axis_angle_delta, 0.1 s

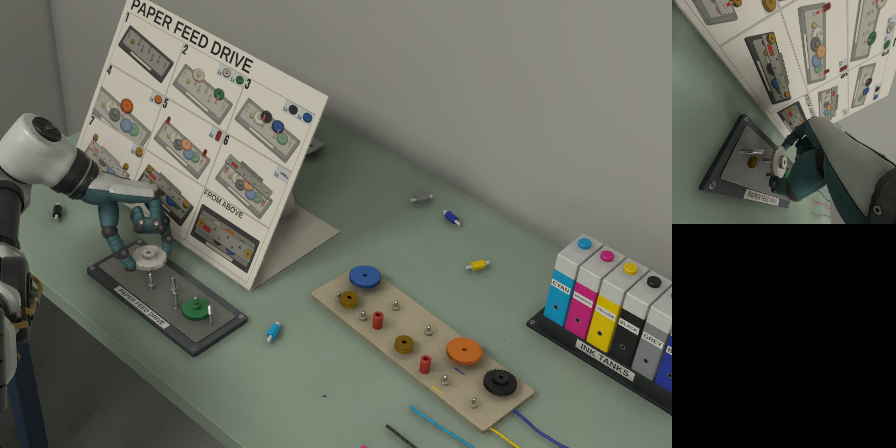R 573 -308 50, -46 -29 -84, 50 -86 3, 27, tips 14 17 124, 16 73 126, 7 45 63, -10 43 56, -22 42 51. Base. Camera -583 -401 1042, 77 -11 -63, -11 -99 5

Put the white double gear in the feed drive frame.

position: 0.0 0.0 -0.8; gripper: 1.3; thumb: 0.1 1.1 -0.1; index: 0.1 -1.1 -0.2; middle: 0.0 0.0 0.0; ring: 0.0 0.0 0.0; little: 0.0 0.0 0.0
base: 0.0 0.0 0.0
